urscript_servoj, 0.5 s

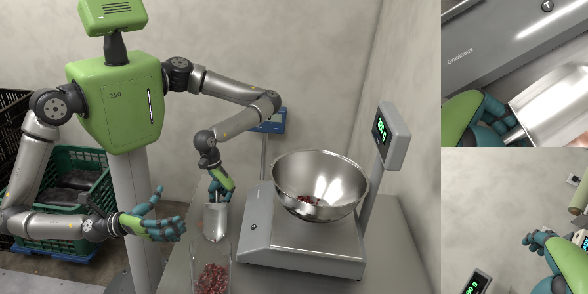R joints 12 36 -23 113 -11 8 148, 539 -114 238, 19 92 35, 96 -25 14, 96, tips 15 -30 112, 21 124 112, 4 124 114, -12 125 110, -29 121 89. L joints 71 43 -91 128 50 -92 133, 413 115 16, -10 -34 -93, -70 -64 31, 0, tips 17 -41 122, 23 -55 125, 5 -48 123, -10 -43 56, -22 -42 51. Camera 1098 -410 775, -67 53 -53, 62 78 0
servoj([0.2110, 0.6271, -0.3956, 1.9723, -0.1865, 0.1337, 2.5903]) # right
rq_move(0) # right
set_thumb([0.015, -0.030, 0.112]) # right
set_index([0.021, 0.124, 0.112]) # right
set_middle([0.004, 0.124, 0.114]) # right
set_ring([-0.012, 0.125, 0.110]) # right
set_little([-0.029, 0.121, 0.089]) # right
servoj([1.2355, 0.7561, -1.5963, 2.2337, 0.8647, -1.6124, 2.3211]) # left
rq_move(255) # left
set_thumb([0.017, -0.041, 0.122]) # left
set_index([0.023, -0.055, 0.125]) # left
set_middle([0.005, -0.048, 0.123]) # left
set_ring([-0.010, -0.043, 0.056]) # left
set_little([-0.022, -0.042, 0.051]) # left

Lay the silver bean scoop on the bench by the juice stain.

rq_move(1) # right
set_thumb([0.015, -0.031, 0.112]) # right
set_index([0.021, 0.125, 0.112]) # right
set_middle([0.004, 0.123, 0.114]) # right
servoj([1.2351, 0.7565, -1.5963, 2.2336, 0.8638, -1.6114, 2.3210]) # left
rq_move(171) # left
set_thumb([0.016, -0.021, 0.124]) # left
set_index([0.024, -0.076, 0.124]) # left
set_middle([0.005, -0.069, 0.124]) # left
set_ring([-0.010, -0.041, 0.060]) # left
set_little([-0.022, -0.040, 0.054]) # left
